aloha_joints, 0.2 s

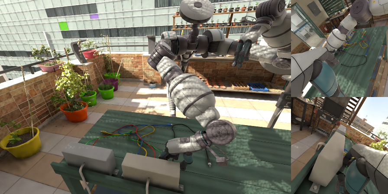R joints 118 19 -129 50 -94 99 -35, 886 -355 45, 1 -19 -98, -40 -90 17, 0, tips 22 44 133, 27 73 136, 9 56 78. L joints 101 42 -44 121 87 -92 18, 588 73 392, 0 1 -100, -58 82 1, 119, tips 22 14 152, 30 -130 154, 6 -130 154. Torso joints 466. Base. Camera 1233 -475 568, -88 6 -47, 9 100 -4
[1.761, 0.735, -0.770, 2.106, 1.521, -1.610, 0.320, 1.00, 0.022, 0.014, 0.152, 0.030, -0.130, 0.154, 0.006, -0.130, 0.154, 2.061, 0.323, -2.243, 0.878, -1.644, 1.728, -0.618, 0.00, 0.022, 0.044, 0.133, 0.027, 0.073, 0.136, 0.009, 0.056, 0.078, 0.466, 0.000, 0.000, 0.000]

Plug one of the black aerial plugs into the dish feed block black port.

[1.761, 0.735, -0.770, 2.106, 1.521, -1.610, 0.320, 1.00, 0.022, 0.014, 0.152, 0.030, -0.130, 0.154, 0.006, -0.130, 0.154, 2.061, 0.322, -2.243, 0.873, -1.645, 1.729, -0.623, 0.01, 0.022, 0.042, 0.133, 0.027, 0.075, 0.136, 0.009, 0.056, 0.078, 0.466, 0.000, 0.000, 0.000]
